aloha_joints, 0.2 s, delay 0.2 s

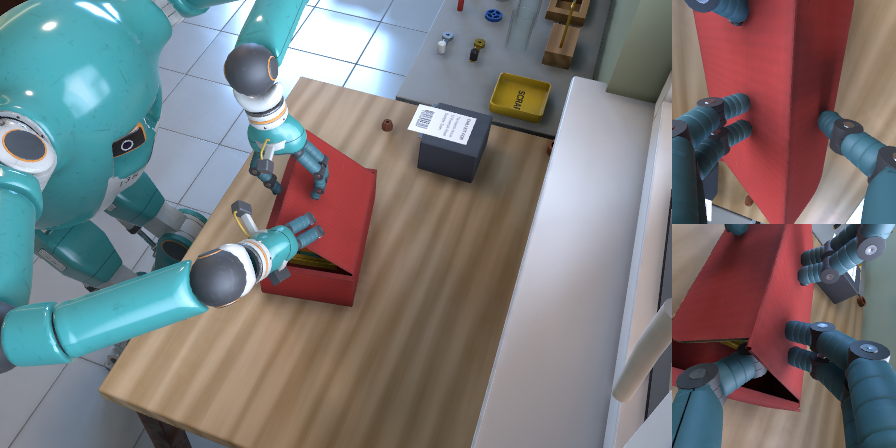R joints 91 85 -44 99 136 -59 -15, 558 -158 138, 14 84 -53, 66 32 68, 1, tips 0 -10 144, 12 8 144, -12 8 144. L joints 149 32 -86 83 -75 89 -90, 512 -80 146, 23 3 -97, -96 -15 -23, 52, tips 0 35 146, 12 -34 147, -12 -33 147. Torso joints 300. Base. Camera 845 -774 1000, -22 59 -78, 93 36 0
[2.608, 0.565, -1.495, 1.442, -1.315, 1.561, -1.569, 0.41, 0.000, 0.035, 0.146, 0.012, -0.034, 0.147, -0.012, -0.033, 0.147, 1.591, 1.489, -0.771, 1.732, 2.379, -1.028, -0.260, 0.01, 0.000, -0.010, 0.144, 0.012, 0.008, 0.144, -0.012, 0.008, 0.144, 0.300, 0.000, 0.000, 0.000]

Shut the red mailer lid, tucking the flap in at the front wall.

[2.584, 0.557, -1.494, 1.392, -1.301, 1.567, -1.615, 0.39, 0.000, 0.034, 0.146, 0.012, -0.032, 0.146, -0.012, -0.033, 0.147, 1.596, 1.485, -0.774, 1.726, 2.378, -1.035, -0.256, 0.00, 0.000, 0.017, 0.126, 0.012, -0.008, 0.137, -0.012, -0.010, 0.136, 0.300, 0.000, 0.000, 0.000]
